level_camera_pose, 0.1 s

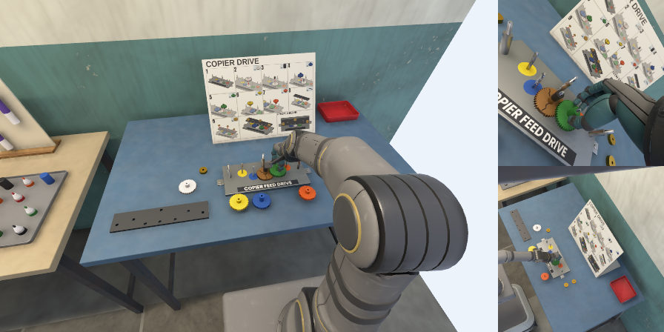R 96 520 496, 1 100 5, -17 -4 98, 20, tips 13 22 104, 20 55 105, 5 55 106. Base. Head -9 47. Camera 574, 0 73 69, 100 0 0
R524630374501600505483496598020t500500500i500500500m500500500 B500500500 E500500

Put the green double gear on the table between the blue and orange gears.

R524631374501600505483495598012t500504500i500495500m500495500
